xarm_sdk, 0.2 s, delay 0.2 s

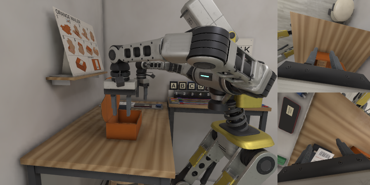R 355 -363 116, 0 1 -100, -47 88 1, 80. L 494 128 162, -2 -9 -100, 97 -26 0, 40. Base. Camera 505 743 349, -12 -98 -18, -99 12 1
right.set_servo_cartesian([355.3, -363.3, 116.4, 179.7, 0.2, -151.9])
right.set_gripper_position(618)
left.set_servo_cartesian([493.5, 127.5, 161.6, -179.9, 5.1, 74.9])
left.set_gripper_position(308)
base.move(0.0, 0.0, 0.0)

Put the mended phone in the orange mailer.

right.set_servo_cartesian([332.5, -459.1, 103.6, 180.2, -0.2, -174.7])
left.set_servo_cartesian([493.6, 127.6, 161.6, -179.9, 5.1, 74.9])
base.move(-0.1, 0.0, 0.0)
